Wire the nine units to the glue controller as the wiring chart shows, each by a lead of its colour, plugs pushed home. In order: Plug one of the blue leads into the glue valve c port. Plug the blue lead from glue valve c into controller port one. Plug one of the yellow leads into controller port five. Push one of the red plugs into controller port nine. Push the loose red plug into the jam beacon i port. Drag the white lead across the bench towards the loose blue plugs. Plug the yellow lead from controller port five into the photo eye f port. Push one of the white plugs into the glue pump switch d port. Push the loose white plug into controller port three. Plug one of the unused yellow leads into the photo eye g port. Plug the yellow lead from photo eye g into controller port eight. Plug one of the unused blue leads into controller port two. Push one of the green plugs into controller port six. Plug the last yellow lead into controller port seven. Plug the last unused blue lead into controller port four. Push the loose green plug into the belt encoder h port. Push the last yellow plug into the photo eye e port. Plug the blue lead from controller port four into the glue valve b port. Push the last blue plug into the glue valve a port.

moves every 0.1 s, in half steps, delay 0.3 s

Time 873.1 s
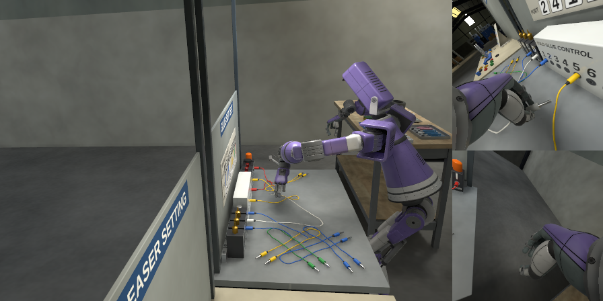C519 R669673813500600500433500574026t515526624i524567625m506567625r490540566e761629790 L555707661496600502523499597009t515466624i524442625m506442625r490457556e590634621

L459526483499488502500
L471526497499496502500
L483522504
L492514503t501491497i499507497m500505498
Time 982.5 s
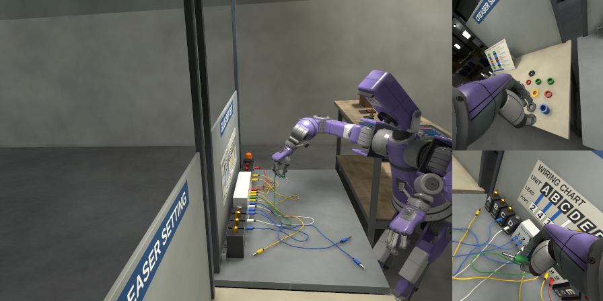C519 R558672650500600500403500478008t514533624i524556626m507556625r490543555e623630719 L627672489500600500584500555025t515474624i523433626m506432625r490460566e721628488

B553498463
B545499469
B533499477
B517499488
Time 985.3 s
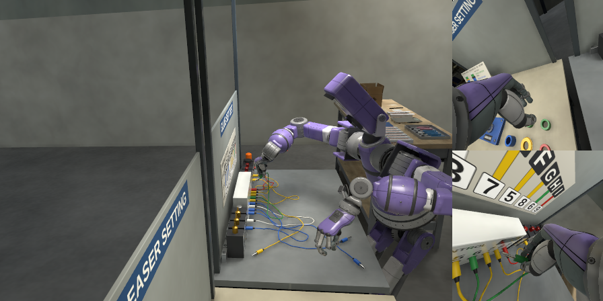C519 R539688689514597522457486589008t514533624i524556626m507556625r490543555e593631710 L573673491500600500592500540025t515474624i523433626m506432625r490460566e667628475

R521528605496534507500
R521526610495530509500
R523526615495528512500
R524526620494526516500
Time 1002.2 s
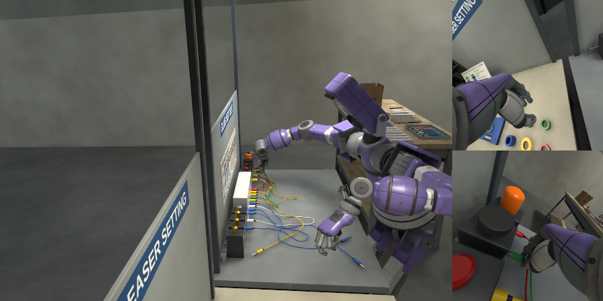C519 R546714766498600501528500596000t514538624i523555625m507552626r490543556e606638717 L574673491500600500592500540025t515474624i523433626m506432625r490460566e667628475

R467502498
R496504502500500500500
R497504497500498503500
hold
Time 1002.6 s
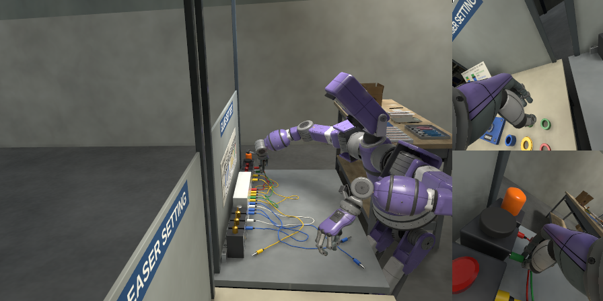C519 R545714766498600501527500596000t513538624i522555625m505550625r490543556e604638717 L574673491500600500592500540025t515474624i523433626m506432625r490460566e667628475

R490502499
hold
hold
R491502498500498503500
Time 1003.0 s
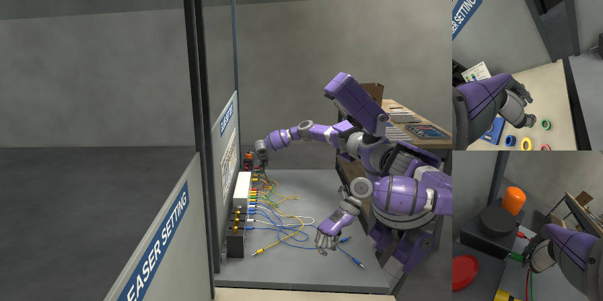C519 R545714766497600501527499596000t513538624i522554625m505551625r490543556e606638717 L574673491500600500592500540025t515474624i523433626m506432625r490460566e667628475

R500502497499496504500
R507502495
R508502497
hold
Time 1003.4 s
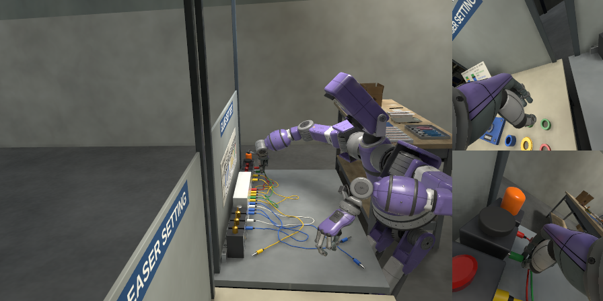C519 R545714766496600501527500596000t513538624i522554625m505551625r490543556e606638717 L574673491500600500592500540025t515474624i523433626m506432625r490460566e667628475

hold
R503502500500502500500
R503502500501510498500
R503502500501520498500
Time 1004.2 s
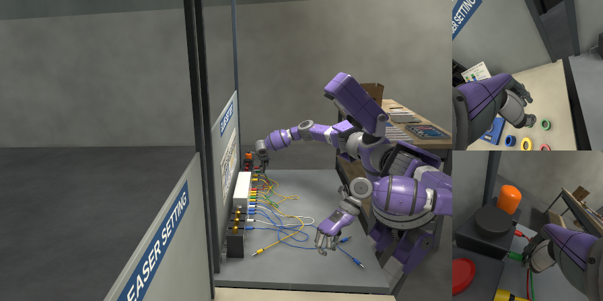C519 R546714765495600501535500594000t515539624i522554625m505550625r490543556e606638718 L573673491500600500592500540025t515474624i523433626m506432625r490460566e667628475

R495502503
R493502502
R493502502
hold
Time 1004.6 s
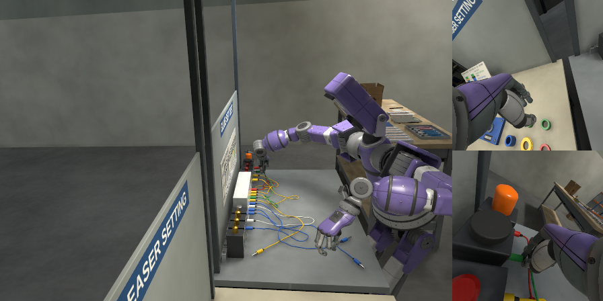C519 R546714766496600502543500590000t514539624i522553625m505550625r490543556e602639715 L573673491500600500592500540025t515474624i523433626m506432625r490460566e667628475

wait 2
R490502499
R487500500
R484500500
R483500498
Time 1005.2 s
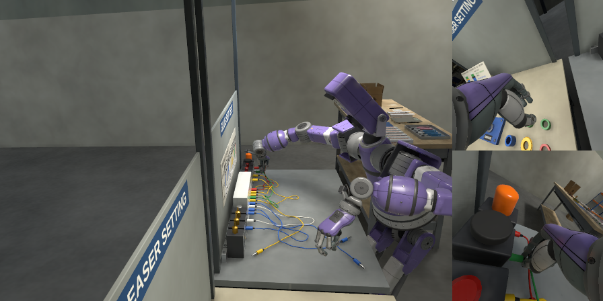C519 R546714766496600502543500590000t514539624i522553625m505550625r490543556e602639715 L574673491500600500592500540025t515474624i523433626m506432625r490460566e667628475

R481500497
R480500499
hold
hold
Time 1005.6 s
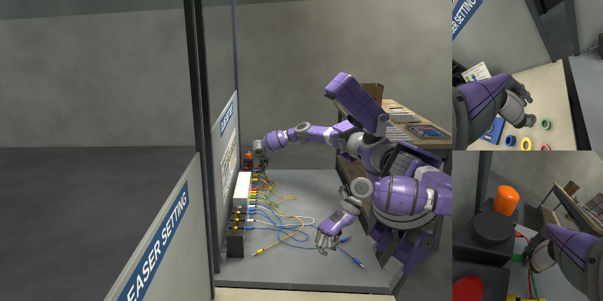C519 R545714766497600502543499590000t513539624i522554625m505550625r490543556e601640715 L574673491500600500592500540025t515474624i523433626m506432625r490460566e667628475

hold
R481502497
R480502496
R478502495
R475502495
R477502496
R480500496
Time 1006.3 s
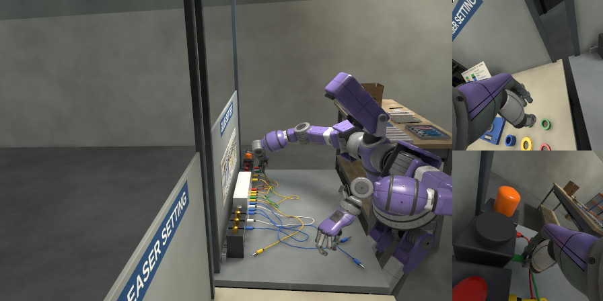C519 R545714766497600502544499590000t513539624i522554625m505550625r490543556e600640714 L574673491500600500592500540025t515474624i523433626m506432625r490460566e667628475

R481500497
R481500497
R480502496
R480502496
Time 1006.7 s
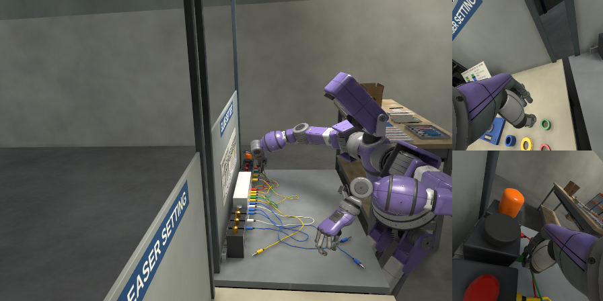C519 R542714766497600502543499590000t513539624i522554625m505550625r490543556e598641713 L574673491500600500592500540025t515474624i523433626m506432625r490460566e667628475

hold
R483502496
R487502497
R491502498
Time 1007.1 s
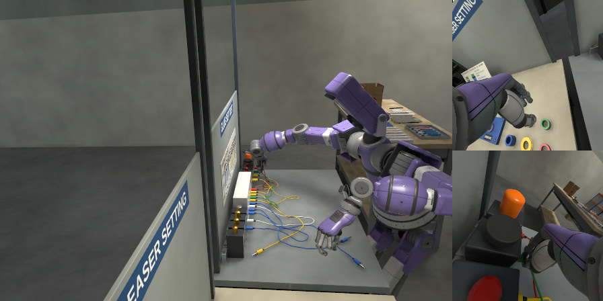C519 R542714766497600502544499590000t513539624i522554625m505550625r490543556e597641712 L574673491500600500592500540025t515474624i523433626m506432625r490460566e667628475

R496502499
R498504499
R500504500
R500502500
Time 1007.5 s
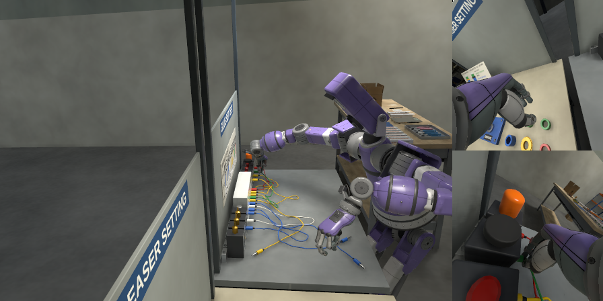C519 R542714766497600502543499590000t513539624i522554625m505550625r490543556e598641713 L574673491500600500592500540025t515474624i523433626m506432625r490460566e667628475

hold
hold
Rt505527487i498488495m500487492r500500501
R500498500t503515494i500496498m501497496r500499504
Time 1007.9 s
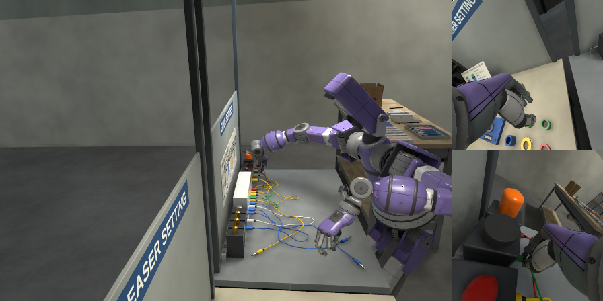C519 R543714766496600502543500590000t514539624i522554625m505550625r490543556e599640714 L573673491500600500592500540025t515474624i523433626m506432625r490460566e667628475

R503490500t502498499i501506500m501508499r500500506
R507480498t501490501i501509501m501513500r500498508
R512466486500498500500t500489501i501509501m500512501r500498507
R513458469500496500500t500494501i500503501m500504501
R505466441500494500500t500494500i500505500m500505500
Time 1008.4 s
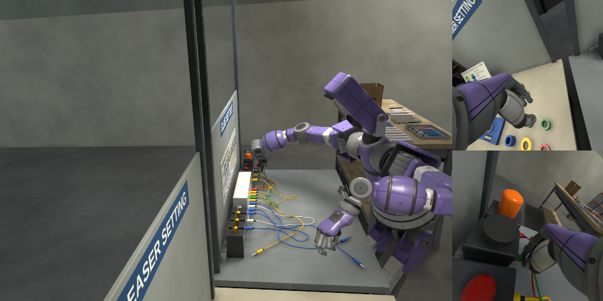C519 R543713766496600502543500590003t515539623i523557625m506556624r490542561e600640714 L573673491500600500592500540025t515474624i523433626m506432625r490460566e667628475

R493482413501490498500
R485494392501488498500
R479500377501486498500m500501500
R480502370501484498500
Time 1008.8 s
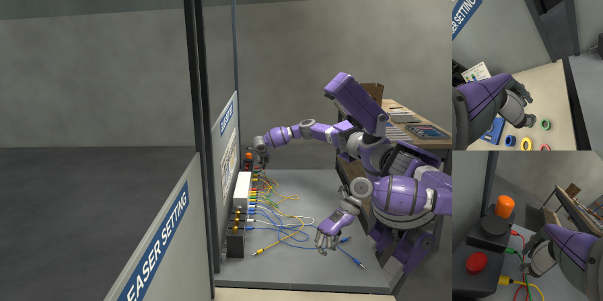C519 R545705756496600502539499592022t515529624i524565626m506565625r490540566e608636718 L573673491500600500592500540025t515474624i523433626m506432625r490460566e667628475

R480502367498484499500
R481502365498484499500e459502481
R483502369500484497500e451502474
R483500369501484498500e448508469
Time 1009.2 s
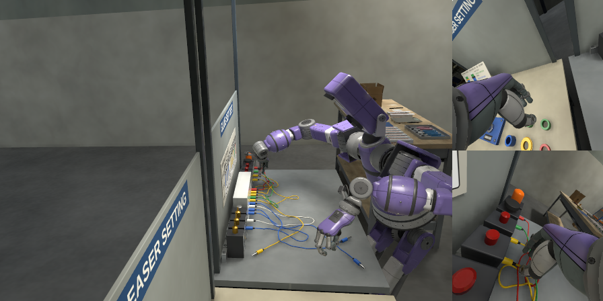C519 R541705729495600504529498596026t515526624i524567625m506568625r490540566e607636718 L573673491500600500592500540025t515474624i523433626m506432625r490460566e667628475

R484504365498482499500e443512462
R485504366498482499500e438510455
R485502366498482499500e435510447
R486500372500482500500e436512440
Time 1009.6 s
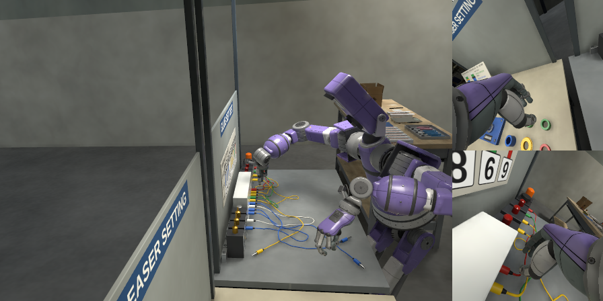C519 R537705701495600504517497599026t515526624i524567625m506568625r490540566e597637713 L573673491500600500592500540025t515474624i523433626m506432625r490460566e667628475

R487502371500482500500e437512433
R488502369498482499500
R488500369498482499500
R491502372500482500500e445500411
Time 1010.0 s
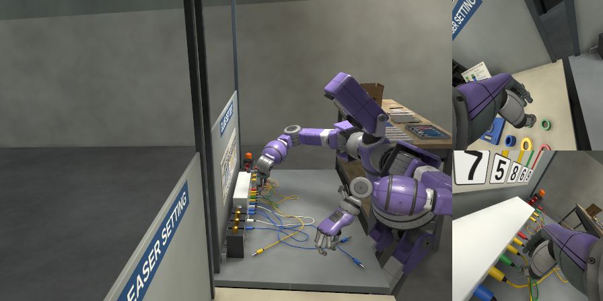C519 R534705672495600504503497600026t515526624i524567625m506568625r490540566e584639701 L573673491500600500592500540025t515474624i523433626m506432625r490460566e667628475

R493504367500482500500e445480401
R491500369497482500500e452470396
R493500370497480500500e462474391
R493500373497480500500e473488393
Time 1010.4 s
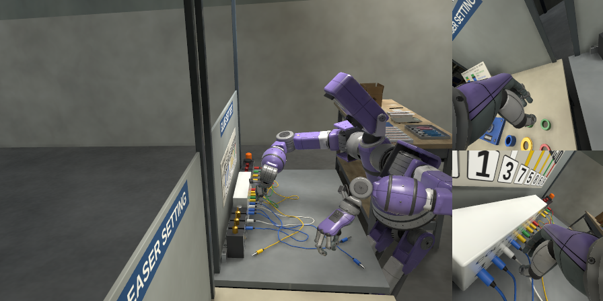C519 R532706643495600503489496599026t515526624i524567625m506568625r490540566e571642683 L573673491500600500592500540025t515474624i523433626m506432625r490460566e667628475

R493502370497480500500e483502391
R495502367498480499500e493508389
R497502371497480500500e501508391
R499504375497480500500e510508393
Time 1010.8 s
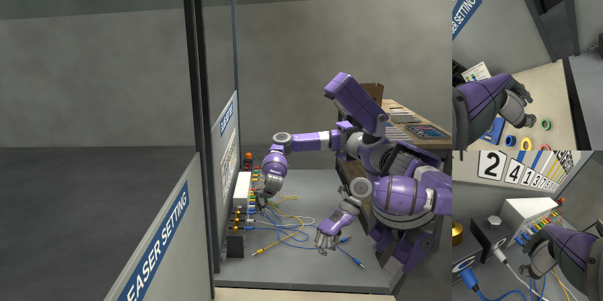C519 R530706614495600501475498597026t515526624i524567625m506568625r490540566e562637659 L573673491500600500592500540025t515474624i523433626m506432625r490460566e667628475

R498506382497480500500e518510399
R498514398497482500500
R500522426497488500500
R500530460499494502500e517536465
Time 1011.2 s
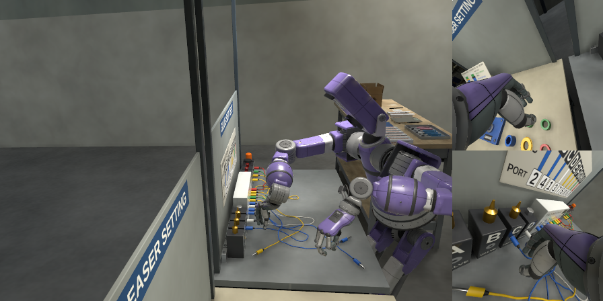C519 R529707586496600499461499592026t515526624i524567625m506568625r490540566e562639635 L573673491500600500592500540025t515474624i523433626m506432625r490460566e667628475

R499534483499496502500e512542486
R500530494e508534497
R498518499e504520501
Re502512501
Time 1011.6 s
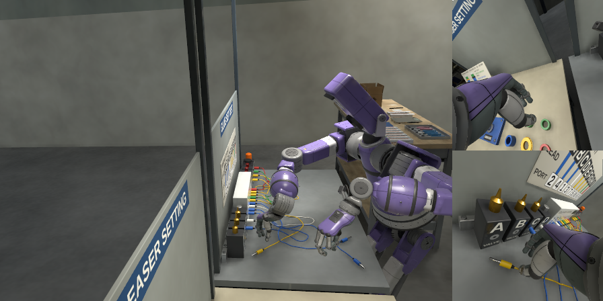C519 R529712573496600498454500589026t515526624i524567625m506568625r490540566e567644619 L573673491500600500592500540025t515474624i523433626m506432625r490460566e667628475

hold
hold
hold
hold
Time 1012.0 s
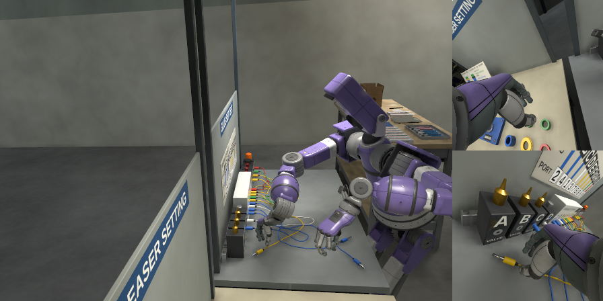C519 R529715572496600498453500588026t515526624i524567625m506568625r490540566e568649619 L573673491500600500592500540025t515474624i523433626m506432625r490460566e667628475

R490516494499498502500
R481532489e517528480
R482538487500496500500
R488536492t500502500i500497500m500498500
R495526496t500505500i500495500m500495500
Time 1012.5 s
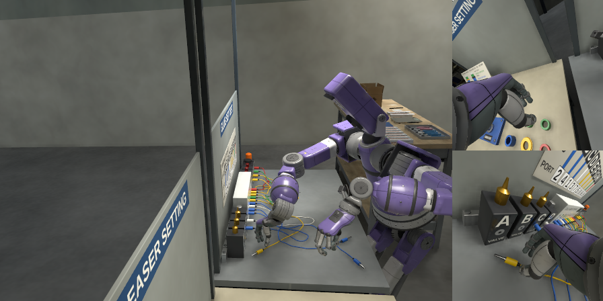C519 R528718571496600497452500588026t515526624i524567625m506568625r490540566e568650618 L573673491500600500592500540025t515474624i523433626m506432625r490460566e667628475

R498516499i500495500
R498510499t500504500i500494500m500495500e506516500
Rt500503500i500494500m500495500e504516501
Rt500503500i500494500m500496500
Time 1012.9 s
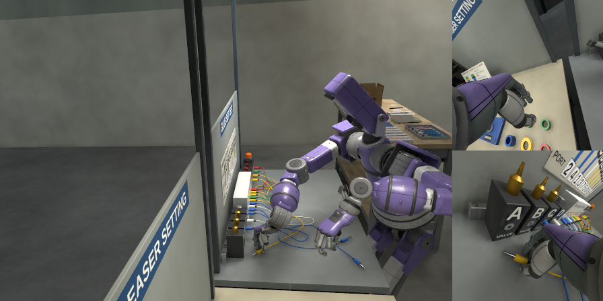C519 R526724570496600497451500587020t515529624i524564626m506564625r490540566e572655614 L573673491500600500592500540025t515474624i523433626m506432625r490460566e667628475

Rt500504500i500494499m500495500
Rt500499500i500499499m500495500
Rt500501500i500498499m501500500
R501504498t501508498i499496499m500499499r500500499
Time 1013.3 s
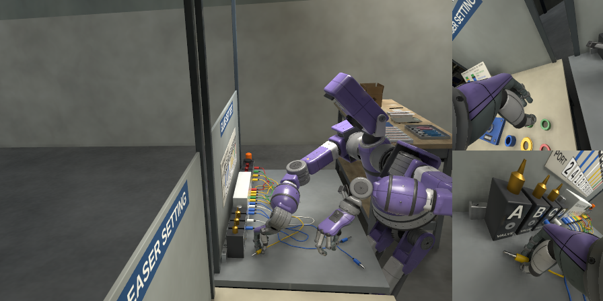C519 R525725570496600497451500587011t515532624i524558626m506559625r490540566e573657613 L573673491500600500592500540025t515474624i523433626m506432625r490460566e667629475

Rt501514496i499494498m500498498r500500497
Rt502517495i498492498m499495498
Rt502515495r500500497
R500500500m499494497r500500497
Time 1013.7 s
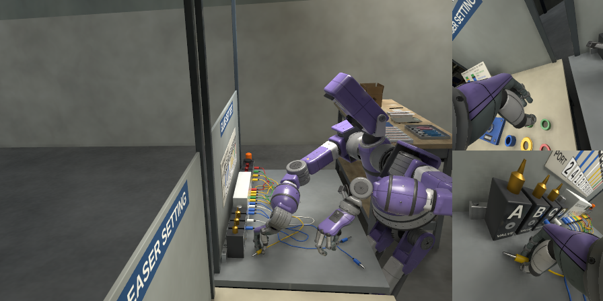C519 R525725570496600497451500587010t515532625i524557626m507558625r490540566e573657613 L573673491500600500592500540025t515474624i523433626m506432625r490460566e667629475

R502492501i498492497r500500497
R500476503i498491497r500500497
R499450502
R499432504m500494498r500501497
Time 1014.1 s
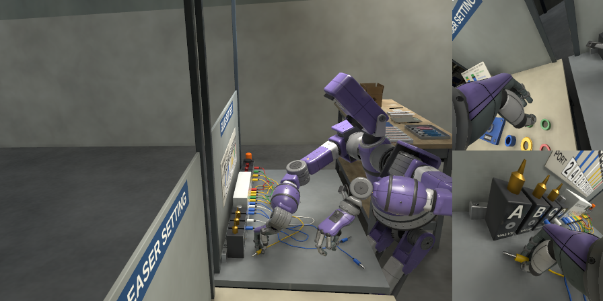C519 R526725570496600497451500587008t515534624i524557626m506557625r490540562e573657613 L573673491500600500592500540025t515474624i523433626m506432625r490460566e667629475

R503430518500502500500
R505440541498504499500
R507464569497508500500r500501498e471474580
R512484594496512499500e471470599
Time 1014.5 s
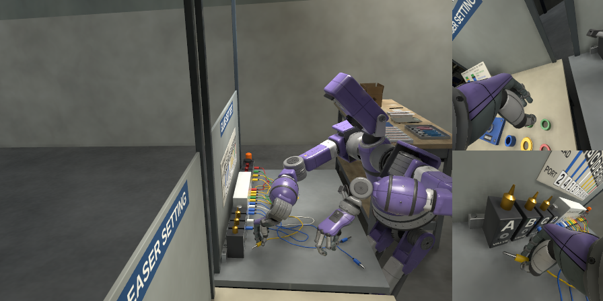C519 R526713571495600497451500587008t515533624i524557626m506557625r490541558e570653617 L573673491500600500592500540025t515474624i523433626m506432625r490460566e667629475

R515494615497514497500e473460614
R517500625495516496500e482458619
R517500628495516496500e498472619
R517500631497518495500e511488620
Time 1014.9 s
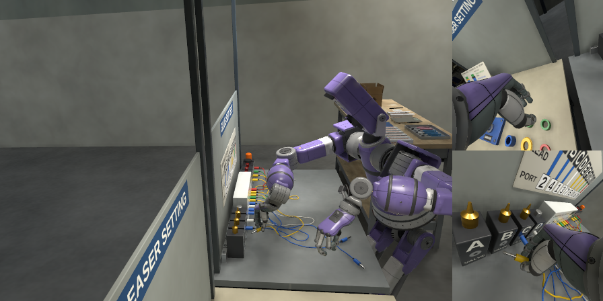C519 R528706587495600495457503590008t515533624i524557626m506557625r490542556e563647633 L573673491500600500592500540025t515474624i523433626m506432625r490460566e667628475

R519504629497518495500e522494616
R519504629497520497500e530494615
R520500625497520497500e538492606
R520500630497520497500e550494608
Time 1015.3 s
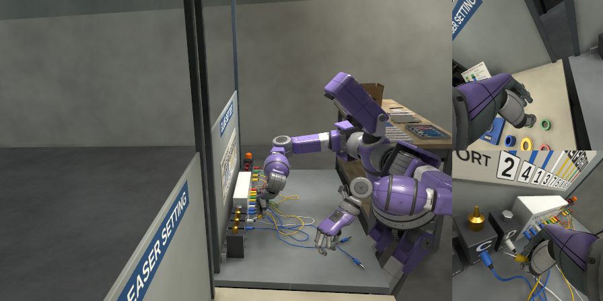C519 R531706615496600492469507595008t515533624i524557626m506557625r490542556e562641660 L573673491500600500592500540025t515474624i523433626m506432625r490460566e667628475

R519500629497520497500e558492602
R520502625497520497500e561490589
R520500628498522499500
R521500629498524499500
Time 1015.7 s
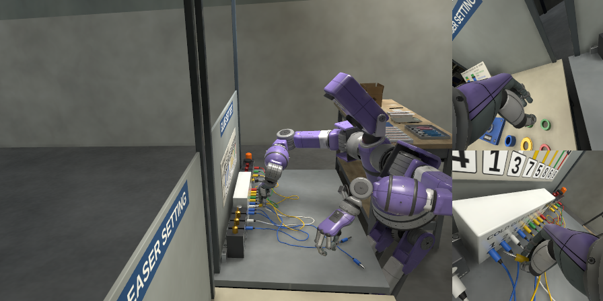C519 R535706642495599489483510598008t515533624i524557626m506557625r490542556e571639685 L573673491500600500592500540025t515474624i523433626m506432625r490460566e667628475

R521502626500524497500
R521500626500522497500
R521500629498524499500
R523500627498526499500
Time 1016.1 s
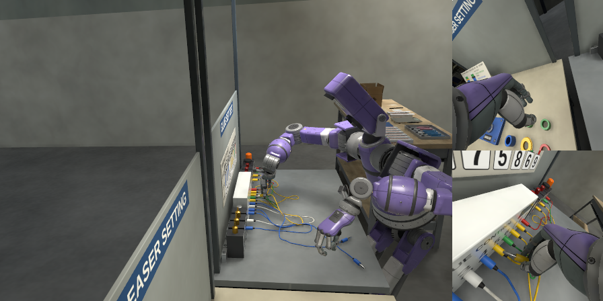C519 R540707670495599488500512599008t515533624i524557626m506557625r490542556e586638704 L573673491500600500592500540025t515474624i523433626m506432625r490460566e667628475

R521502626498526499500
R518504618498524499500
R507512593498518499500
R497520566498512499500
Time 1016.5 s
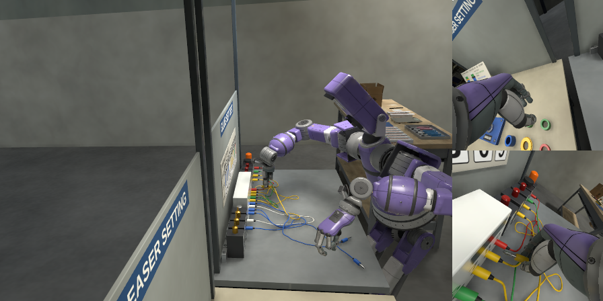C519 R545707698494599488519513597008t515533624i524557626m506557625r490542556e602636716 L573673491500600500592500540025t515474624i523433626m506432625r490460566e667628475

R486526538500508500500
R482528518
R485522505
R492512501
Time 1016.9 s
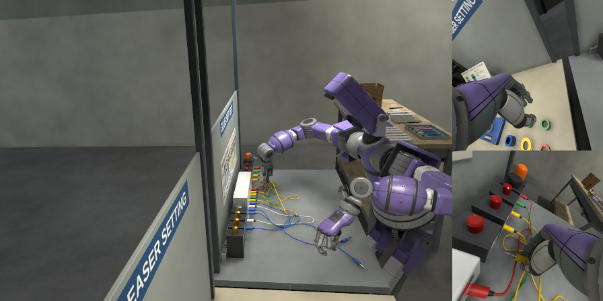C519 R546710716493599487531515594008t515533624i524557626m506557625r490542556e609635719 L573673491500600500592500540025t515474624i523433626m506432625r490460566e667628475

R494504500
R497502500
hold
hold
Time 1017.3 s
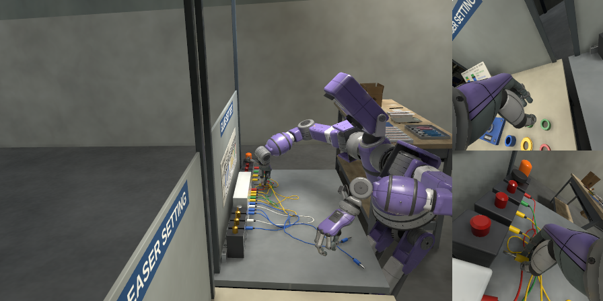C519 R543714717493599487531514594008t515533624i524557626m506556625r490542556e606636718 L573673491500600500592500540025t515474624i523433626m506432625r490460566e667628475

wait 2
R498498499500498500500
R497496500502494501500
R494496500500492503500
R494498500500494503500
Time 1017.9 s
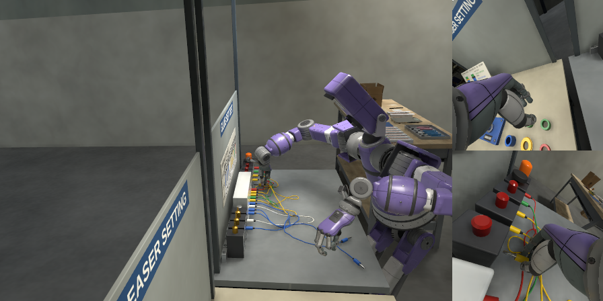C519 R542714717493599487531514594008t515533624i524557626m506557625r490542556e606637717 L573673491500600500592500540025t515474624i523433626m506432625r490460566e667628475

R493498502
R490500502
R489500501t501515496m500494497r500501500
R490500499
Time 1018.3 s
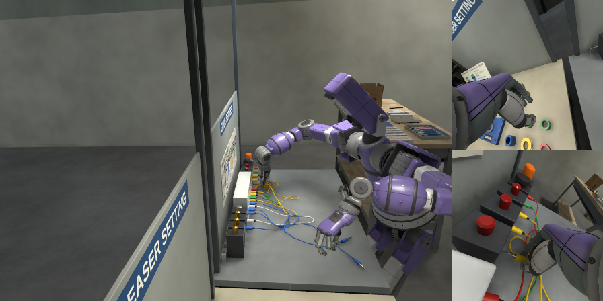C519 R541714717492599487527514595008t515533624i524557626m506556625r490542556e606636718 L573673491500600500592500540025t515474624i523433626m506432625r490460566e667628475

R489500501
R489500501
R490500502
R490500502
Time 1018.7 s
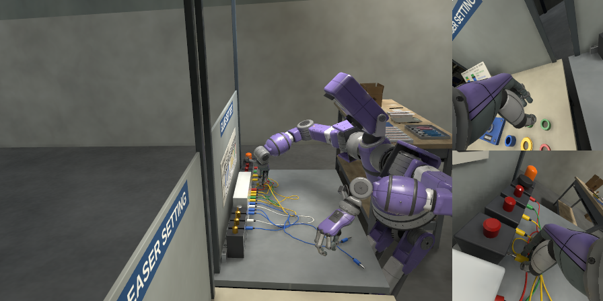C519 R539714717492599487527514595008t515533625i524557626m506556625r490543556e605637717 L573673491500600500592500540025t515474624i523433626m506432625r490460566e667628475

R489500501
R487500500
R487500500
hold
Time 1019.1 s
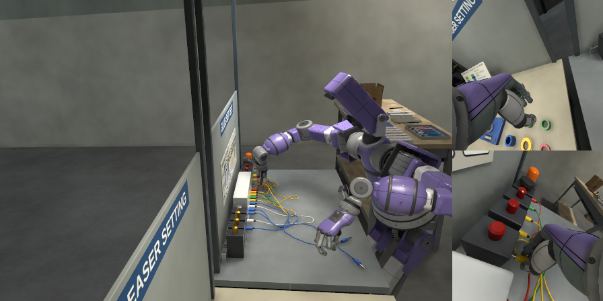C519 R537714718492599487527514595008t514533625i524557626m506556625r490543556e603637716 L573673491500600500592500540025t515474624i523433626m506432625r490460566e667628475

hold
hold
Rt503523491i498488495m499490495
Rt504530486i497484493m499487493
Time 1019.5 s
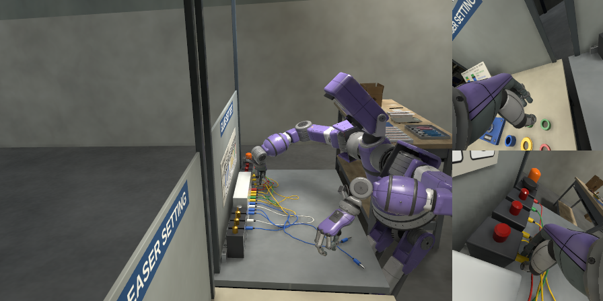C519 R536714718492599488527514595008t514533625i524557626m506557625r490543556e602638715 L573673491500600500592500540025t515474624i523433626m506432625r490460566e667628475

Rt504531486
R496500499t504531486i496482493m500486493
R493500499
R490498499
R484498497
R481498497
R477498496
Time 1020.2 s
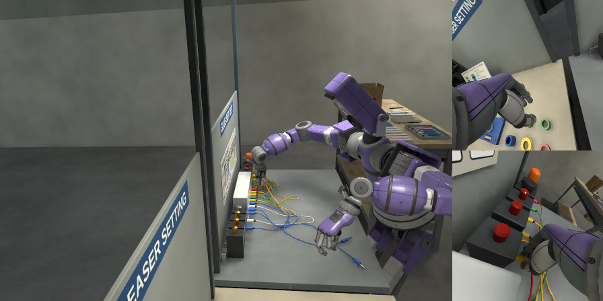C519 R536714718493599488527514595007t515534624i524556626m508556625r490543556e602638715 L574673491500600500592500540025t515474624i523433626m506432625r490460566e667628475

R474498496e484494491
R473498498
R477498499
R479498497
